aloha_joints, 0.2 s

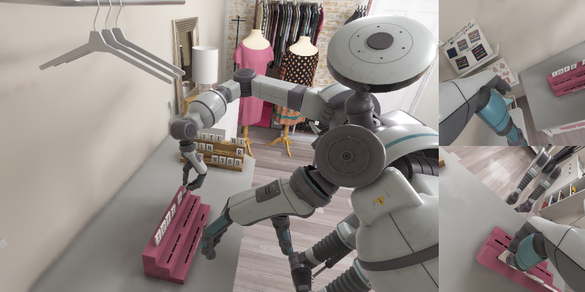R joints 116 49 -105 106 105 -73 -117, 650 -181 184, 41 8 -91, -89 25 -38, 1, tips 22 47 153, 30 69 154, 6 68 155. L joints 33 78 30 140 84 -98 44, 459 380 495, -1 -1 -100, -100 1 1, 119, tips 21 14 152, 30 -130 154, 6 -130 154. Torso joints 461. Base. Camera 529 699 894, -1 -87 -50, -100 -2 5
[0.571, 1.369, 0.519, 2.451, 1.468, -1.704, 0.772, 1.00, 0.021, 0.014, 0.152, 0.030, -0.130, 0.154, 0.006, -0.130, 0.154, 2.033, 0.854, -1.839, 1.855, 1.826, -1.266, -2.041, 0.01, 0.022, 0.047, 0.153, 0.030, 0.069, 0.154, 0.006, 0.068, 0.155, 0.461, 0.000, 0.000, 0.000]

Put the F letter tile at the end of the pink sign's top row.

[0.571, 1.368, 0.520, 2.451, 1.468, -1.705, 0.772, 1.00, 0.021, 0.013, 0.152, 0.030, -0.130, 0.154, 0.006, -0.130, 0.154, 2.032, 0.846, -1.848, 1.867, 1.792, -1.262, -2.032, 0.00, 0.023, 0.061, 0.149, 0.030, 0.061, 0.151, 0.006, 0.063, 0.152, 0.461, 0.000, 0.000, 0.000]
